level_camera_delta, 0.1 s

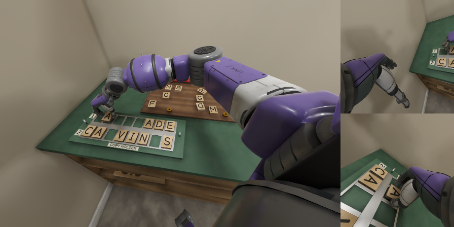R -297 400 358, -6 100 3, -99 -6 15, 35, tips 15 22 124, 24 71 125, 6 71 125, -10 42 56. L -471 200 90, 0 100 0, 64 0 -77, 96, tips 15 12 123, 21 -106 124, 4 -106 125, -13 -107 122. Base. Head -40 47. Camera 447, 0 73 68, 100 0 0

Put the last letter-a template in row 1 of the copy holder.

R500506500500500500485t502520495i499489497m499490497r500500500 L500500500 B500500500
